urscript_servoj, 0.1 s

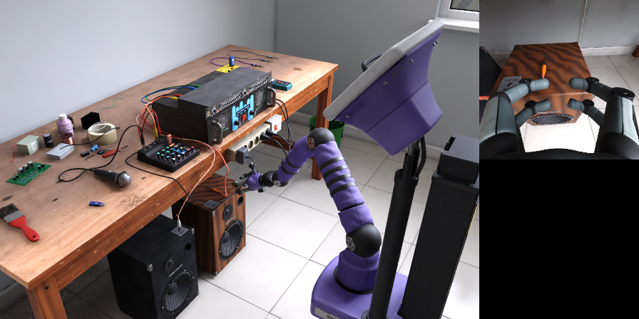R joints 33 46 8 103 143 32 -75, 722 -239 461, 88 -4 -47, -5 -100 0, 27, tips 18 -21 131, 18 22 131, -18 21 131, -18 -22 131. Torso joints 62. Camera -245 1186 1613, 48 -71 -51, -83 -55 -1
servoj([0.5831, 0.8086, 0.1432, 1.7942, 2.4974, 0.5644, -1.3164])
rq_move(201)
set_thumb([0.018, -0.021, 0.131])
set_index([0.018, 0.022, 0.131])
set_middle([-0.018, 0.021, 0.131])
set_ring([-0.018, -0.022, 0.131])
set_torso([0.062])

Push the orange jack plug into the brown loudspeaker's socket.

servoj([0.5630, 0.8951, 0.1836, 1.6251, 2.4608, 0.4717, -1.2815])
set_thumb([0.019, -0.022, 0.131])
set_ring([-0.018, -0.021, 0.130])
